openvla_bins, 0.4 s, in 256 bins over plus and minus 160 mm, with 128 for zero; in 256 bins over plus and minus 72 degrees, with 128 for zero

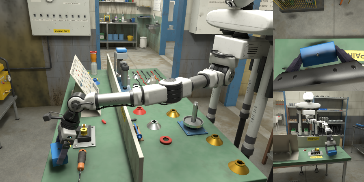R -307 242 832, -39 90 20, -41 -37 84, 100. Base. Camera 608, 3 -92 -38

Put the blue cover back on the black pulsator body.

151 54 140 126 134 132 226 128 128 128
